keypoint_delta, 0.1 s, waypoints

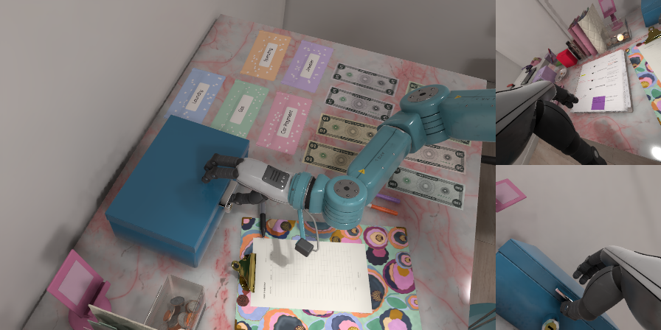R -23 725 486, -68 69 27, -64 -73 25, 44, tips 15 17 124, 21 76 125, 4 76 125. L 342 656 137, 0 100 0, 90 0 44, 96, tips 15 12 123, 21 -106 124, 4 -106 125. Camera 815, 3 80 59, 100 -4 0

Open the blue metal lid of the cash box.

R487446507498497502504504500t500500500i500499500m500500500 L500499500
